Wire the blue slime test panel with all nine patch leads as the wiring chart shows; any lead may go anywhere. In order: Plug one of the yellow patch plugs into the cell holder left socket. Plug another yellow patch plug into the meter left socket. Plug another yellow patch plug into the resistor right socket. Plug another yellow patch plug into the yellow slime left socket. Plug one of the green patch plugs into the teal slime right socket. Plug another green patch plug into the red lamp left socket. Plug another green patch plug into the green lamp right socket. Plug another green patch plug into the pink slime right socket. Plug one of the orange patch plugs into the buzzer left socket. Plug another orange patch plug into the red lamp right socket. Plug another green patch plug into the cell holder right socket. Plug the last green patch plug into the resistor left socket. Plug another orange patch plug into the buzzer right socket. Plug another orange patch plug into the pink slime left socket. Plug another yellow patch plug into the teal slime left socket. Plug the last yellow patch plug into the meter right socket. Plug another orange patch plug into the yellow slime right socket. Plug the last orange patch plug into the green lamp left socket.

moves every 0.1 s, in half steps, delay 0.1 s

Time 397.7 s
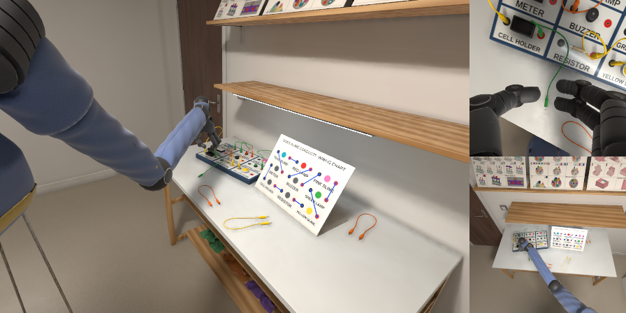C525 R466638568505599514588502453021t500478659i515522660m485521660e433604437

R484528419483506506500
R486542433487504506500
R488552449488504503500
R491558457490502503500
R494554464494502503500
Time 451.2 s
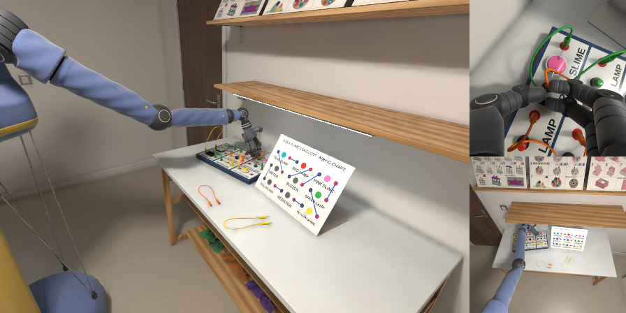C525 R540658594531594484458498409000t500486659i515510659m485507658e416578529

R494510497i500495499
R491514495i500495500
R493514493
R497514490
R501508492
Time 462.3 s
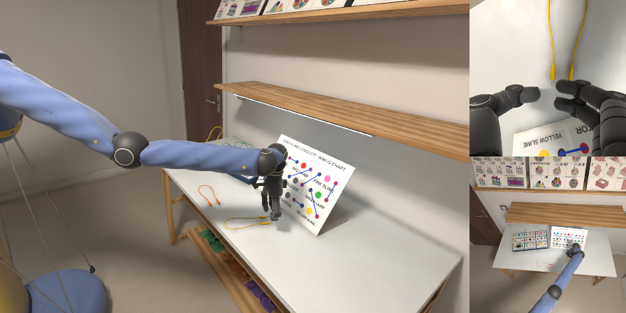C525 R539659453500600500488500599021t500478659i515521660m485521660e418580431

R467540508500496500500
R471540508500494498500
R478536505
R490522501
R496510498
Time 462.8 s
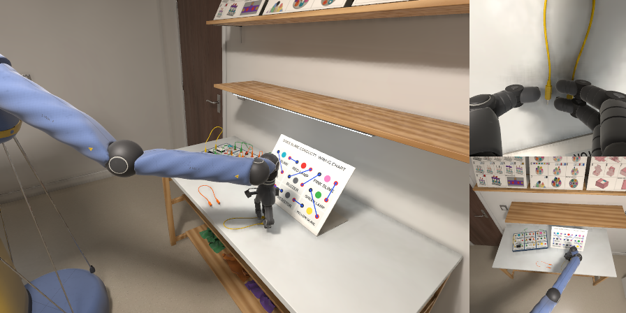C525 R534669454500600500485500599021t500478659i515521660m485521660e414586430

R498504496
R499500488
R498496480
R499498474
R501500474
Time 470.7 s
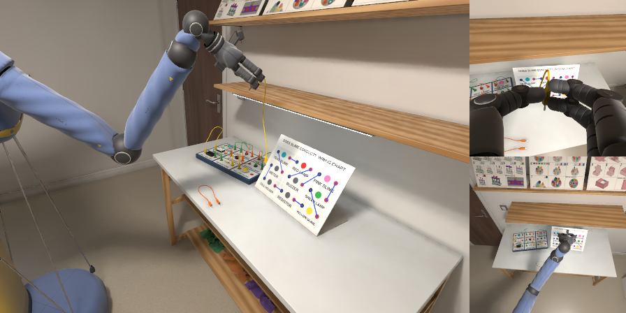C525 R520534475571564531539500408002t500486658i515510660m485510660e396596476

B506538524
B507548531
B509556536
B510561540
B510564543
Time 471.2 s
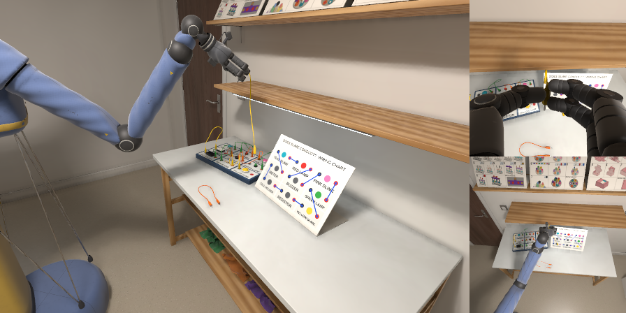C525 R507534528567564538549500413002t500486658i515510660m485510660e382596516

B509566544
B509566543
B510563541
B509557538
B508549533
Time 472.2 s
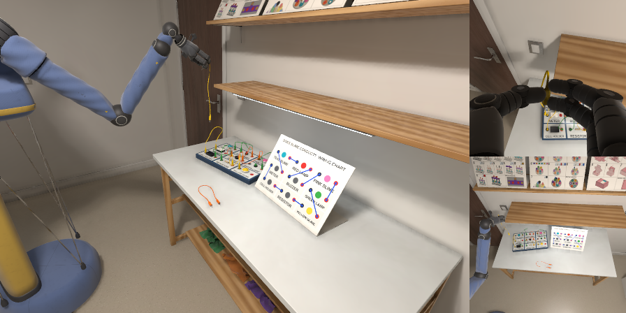C525 R461533629557564552568500426002t500486658i515510660m485510660e346596584

hold
hold
hold
hold
hold
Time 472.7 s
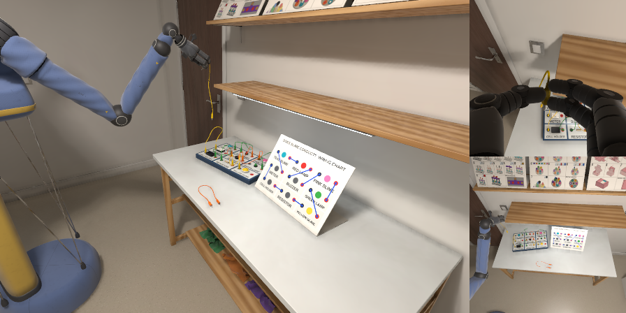C525 R461534629557564552568500427002t500486658i515510660m485510660e346596584

hold
hold
hold
hold
hold
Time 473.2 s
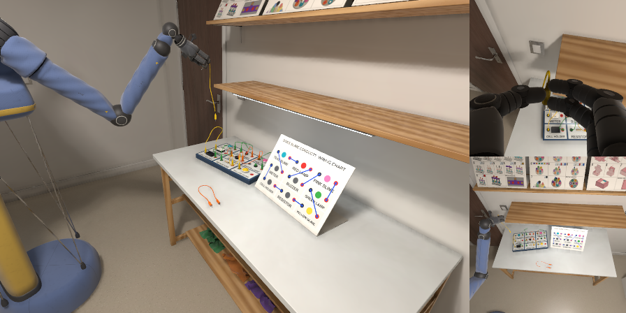C525 R461534628557564552568500427002t500486658i515510660m485510660e346596584

hold
hold
hold
hold
R490496503
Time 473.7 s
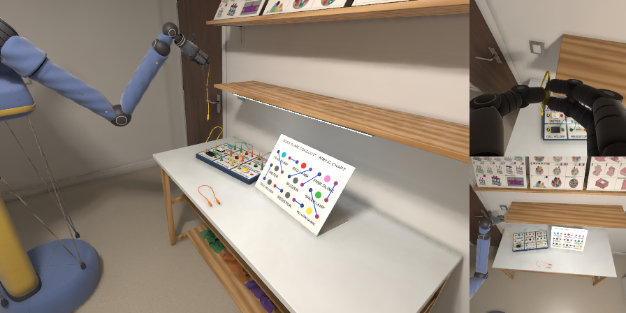C525 R461534628557564552568500426002t500486658i515510660m485510660e346596584

R481496508500502500500
R473494513500504500500
R468494516500504500500
R460496521500504500500
R453496526500504500500
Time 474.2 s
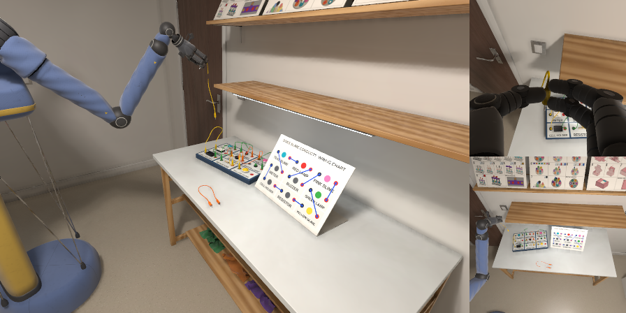C525 R456534631558564550566500425002t500486658i515510660m485510660e346599578

R453494526500506500500
R453496526500506500500
R455506526502504500500
R453520526502504502500
R453542526500504502500
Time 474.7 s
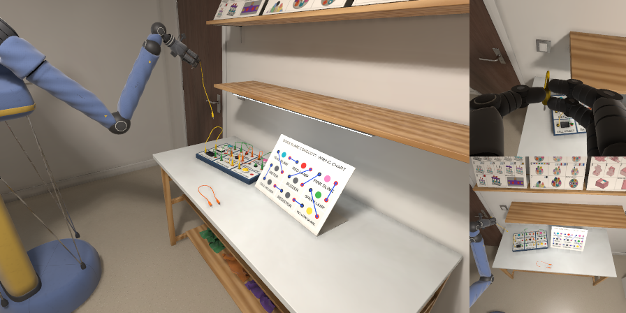C525 R444535638561564547561500421002t500486658i515510660m485510660e348604567

R455562526500506500500
R458586523
R464604518502504500500
R471614513
R481618508
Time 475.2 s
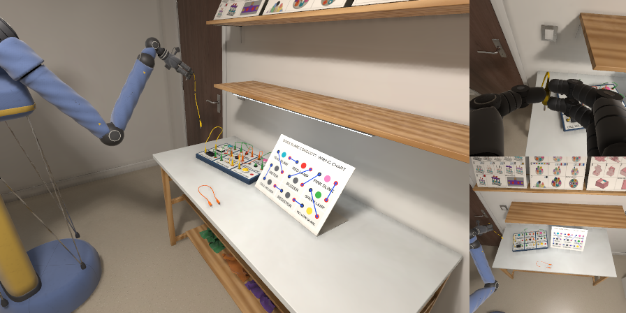C525 R434557645563564544557500418002t500486658i515510660m485510660e342616547

R491620505500500500500
R500622502
R512618499
R520614498500502500500e437532481
R534606498500506502500e473516475
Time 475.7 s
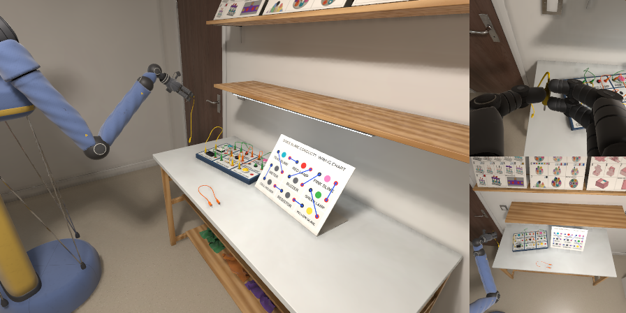C525 R435590646563565543557500418002t500486658i515510660m485510660e326627536

R546598499498512504500e505502475
R558584499499520506500e544484477
R566572500497528508500
R573558501495538511500
R577550503495546511500
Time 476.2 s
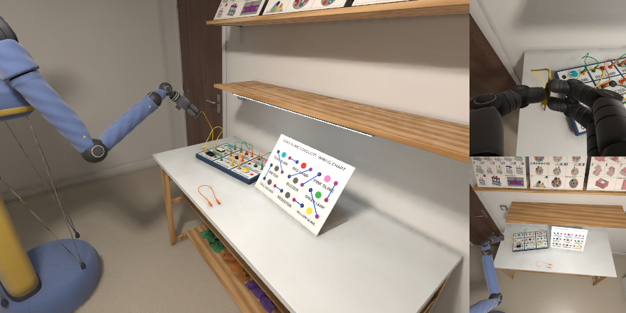C525 R451615645565569531541501409002t500486658i515510660m485510660e341620529

R579546503497552506500
R579546501496552502500
R579544501496552498500
R579544501498552496500
R577546501497550492500
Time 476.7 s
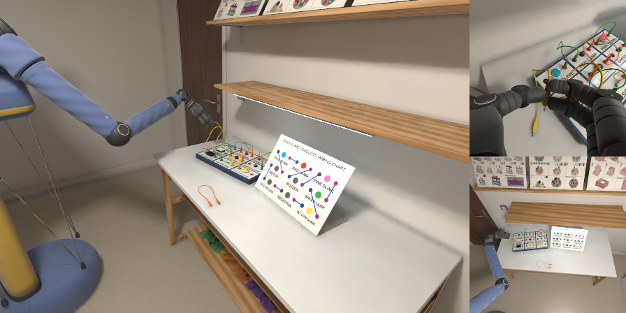C525 R473630645570571496494499400002t500486658i515510660m485510660e367598541

R571548502497546490500e520438614
R564552500499536490500e501452611
R556554499499528490500e483460611
R538552499499518494500
R524544501500508496500
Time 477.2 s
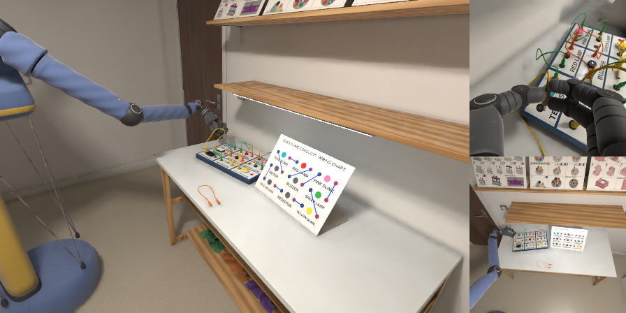C525 R493644643569565468459499409002t500486658i515510660m485510660e369585568

R512534501
R504524502
R498510502502498500500
hold
hold
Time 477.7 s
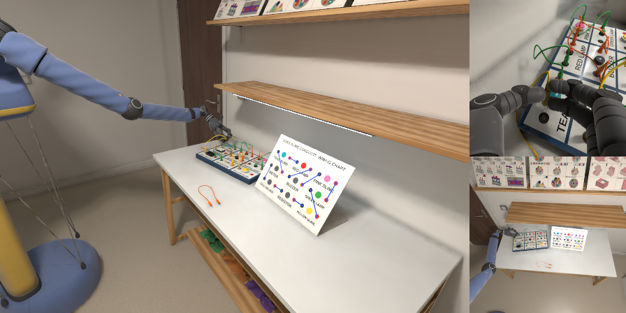C525 R496652643569564467457500410002t500486658i515510660m485510660e367584573

hold
hold
hold
hold
hold
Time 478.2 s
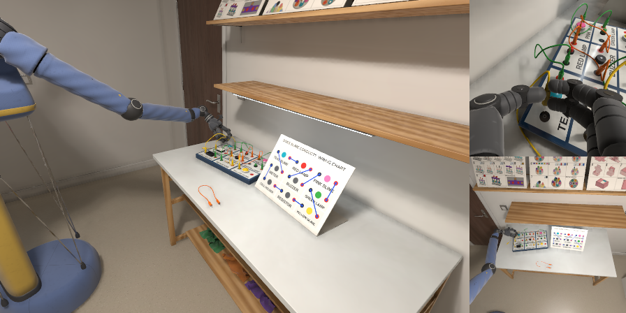C525 R496652643569564467457500410002t500486658i515510660m485510660e366584573

R496492498
hold
R498494498
hold
hold
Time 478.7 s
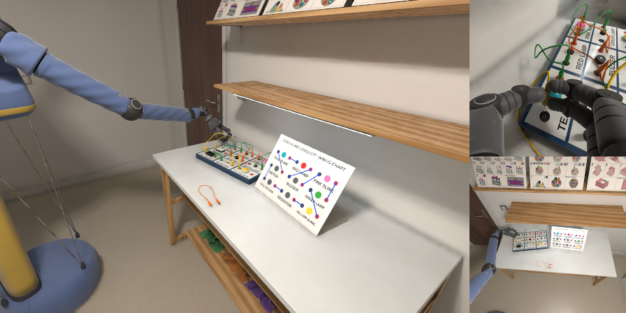C525 R496652643569564467457500410002t500486658i515510660m485510660e367584573

hold
R496504497
R498514496
R497520494
R497518494
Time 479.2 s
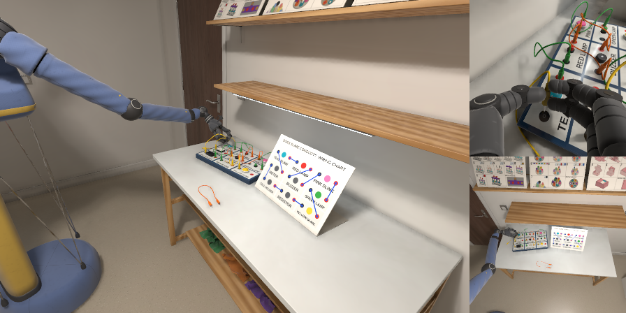C525 R496654643569564467457500410002t500486658i515510660m485510660e365584575

R496514497
R494508501
R490504501
R488504503
R486506504
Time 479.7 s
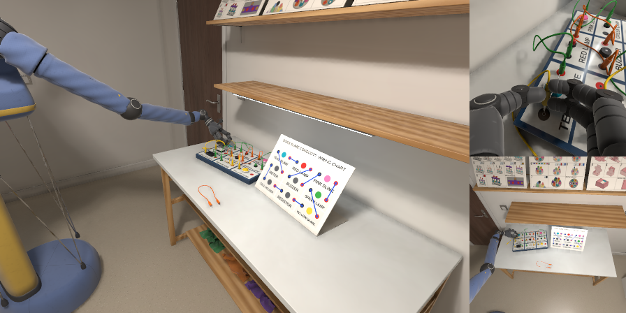C525 R495659643569564467457500410002t500486658i515510660m485510660e364584576

R486508504
R488504501
R490500501
R488496503498500500500
R486494504496500502500
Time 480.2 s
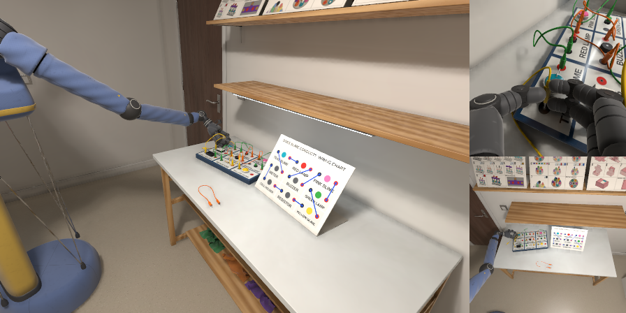C525 R494660644569564467457500410003t500486658i515511660m485510660e363584578

R485492506494500503500
R481490508495500505500e498484520
R477490511495500509500e500484518
R475492511498500514500
R475494511501500522500
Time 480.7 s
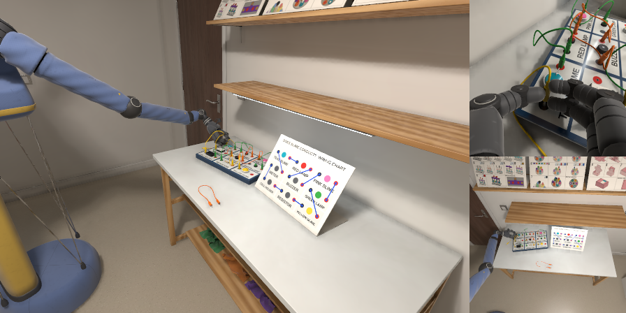C525 R491658645566566465457495410003t500484660i515510659m485509660e364582579

R481496508505502528500
R490496501512504531500
R496494497520504534500
R497492494524502535500
R497492494526502535500
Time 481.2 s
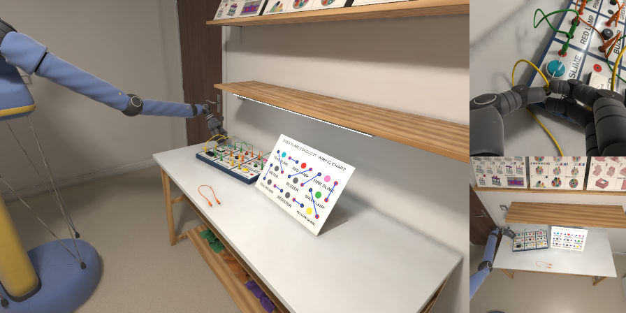C525 R488658648546584472457493410001t500485659i515510658m485507658e365580579

R498496496526502533500t500505497i500497500
R500500496524500531500t500504498m500500501
R496504497515500520500t500505497
R494510497i500496500m500499500
R492514497
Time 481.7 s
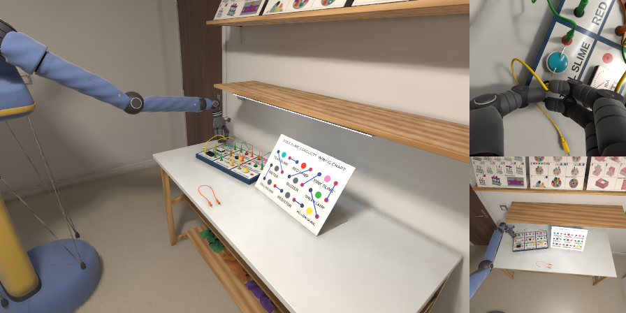C525 R488658648523597489457500410000t500485659i515510658m485507659e367577581

R491516495
R493516493
R497518490
R501518492
R501516494
